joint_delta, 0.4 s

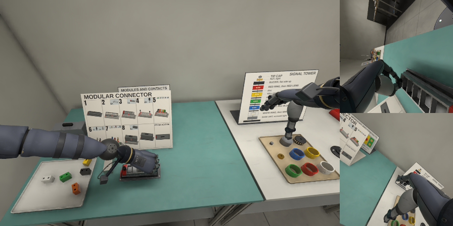R joints 19 123 -17 132 93 -43 41, 409 -364 337, 0 0 -100, 100 0 0, 96, tips 15 -12 123, 21 106 124, 4 106 125, -13 107 122, -28 104 102. L joints 89 36 -128 106 -47 12 68, 446 34 56, 44 -30 -84, 56 83 0, 0, tips 17 -38 123, 16 -59 125, 6 -44 69, -10 -40 61, -21 -40 55. Torso joints 737. Base. Head -6 43. Camera 134 -8 654, 73 -8 -68, -10 -99 0

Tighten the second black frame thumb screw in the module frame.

R502501498501500500500500 L428508618414519729337500t503461477i510542472m500500497r500500497l500499497 B500500500
